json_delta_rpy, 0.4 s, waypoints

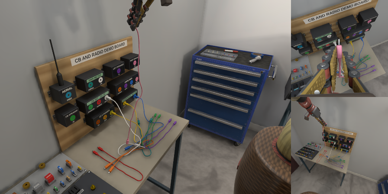R 646 210 621, 61 -14 -78, -24 -97 -1, 10. Camera 158 736 743, 55 -66 -52, -77 -64 1

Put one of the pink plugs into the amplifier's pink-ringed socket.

{"arm": {"position": {"x": -21.2, "y": -110.2, "z": -62.1}, "rotation": {"roll": -0.4, "pitch": 3.8, "yaw": 1.8}, "grip": 0.00}}
